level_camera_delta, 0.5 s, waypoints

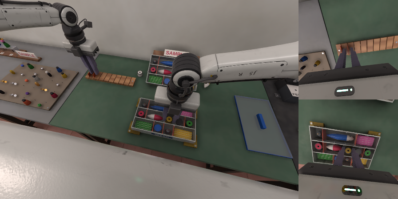R 83 449 203, 0 100 0, 97 0 -22, 28. L -289 441 467, 0 100 0, 97 0 -23, 17. Base. Camera 483, 0 84 55, 100 0 0

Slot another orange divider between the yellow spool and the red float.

R500498500500500500503 L500496500500500500483 B500500500
